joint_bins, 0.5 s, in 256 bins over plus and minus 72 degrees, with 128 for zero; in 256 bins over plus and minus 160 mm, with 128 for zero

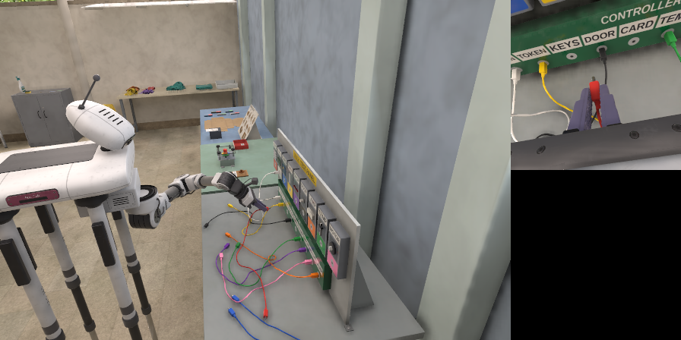R joints -65 81 71 132 121 84 -54, 745 -8 131, 70 -9 -71, -14 -99 0, 13. Torso joints 566. Base. Camera 375 -1157 879, 26 87 -42, 95 -30 -4

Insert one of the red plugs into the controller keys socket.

126 120 139 111 137 113 143 0 128 128 128 128
